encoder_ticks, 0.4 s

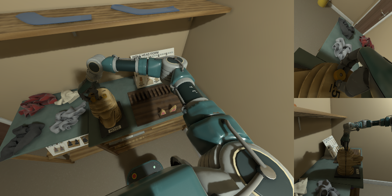R joints 83 15 -87 80 98 -56 -26, 542 149 273, 0 0 -100, 7 100 0, 19, tips 13 30 124, 24 64 125, 6 63 124, -10 40 60, -21 40 54. Torso joints 813. Base. Head -20 53. Camera 125 -28 725, 56 -20 -80, -34 -94 0
2990,2221,1060,2962,3158,1410,1757,19,13,30,124,24,64,125,6,63,124,-10,40,60,-21,40,54,813,0,0,2048,1819,2654

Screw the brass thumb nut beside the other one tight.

3011,2237,1019,3115,2781,1400,2441,4,18,53,115,22,53,121,6,55,121,-10,41,57,-21,41,52,812,0,0,2048,1820,2654
